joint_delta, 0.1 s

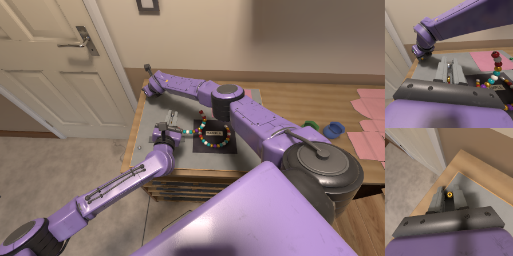R joints 67 17 93 37 57 36 10, 767 -193 829, 63 12 -77, 18 -98 0, 25. L joints 48 11 89 97 -48 56 60, 485 -187 955, 77 -62 -15, -64 -74 -20, 13. Torso joints 804. Base. Head -32 58. Camera 108 -37 1505, 44 -28 -85, -54 -84 0

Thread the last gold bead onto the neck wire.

R500502499504497500504475 L500500500500500500501487
